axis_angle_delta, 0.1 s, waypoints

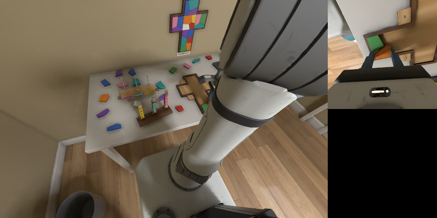R 289 -216 34, 0 0 -100, 98 -19 0, 48. Camera -8 128 527, 54 -18 -82, -31 -95 0

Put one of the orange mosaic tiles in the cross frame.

position: 0.0 0.0 -0.4; rotation: 0.82 -0.48 -0.30 0.4; gripper: 4.1
